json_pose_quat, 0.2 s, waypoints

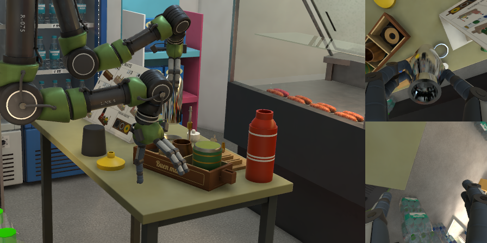R 396 -149 116, 32 -27 -91, 71 -57 41, 126, tips 0 -75 146, 12 74 147, -12 74 147. L 485 385 255, 0 1 -100, 9 100 1, 62, tips 0 40 145, 12 -40 147, -12 -40 147. Base. Camera 250 -1534 666, 14 95 -28, 99 -13 5
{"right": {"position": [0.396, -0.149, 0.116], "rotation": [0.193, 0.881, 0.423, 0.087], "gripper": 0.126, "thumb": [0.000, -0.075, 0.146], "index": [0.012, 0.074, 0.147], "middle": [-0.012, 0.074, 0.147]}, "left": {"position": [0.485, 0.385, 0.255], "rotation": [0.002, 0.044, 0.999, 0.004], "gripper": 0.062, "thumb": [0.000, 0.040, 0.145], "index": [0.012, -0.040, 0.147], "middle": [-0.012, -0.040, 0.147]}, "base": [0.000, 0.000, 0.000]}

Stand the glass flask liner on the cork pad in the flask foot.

{"left": {"position": [0.451, 0.327, 0.264], "rotation": [0.000, 0.138, 0.990, 0.000], "gripper": 0.048, "thumb": [0.000, 0.023, 0.142], "index": [0.012, -0.025, 0.145], "middle": [-0.012, -0.025, 0.145]}}
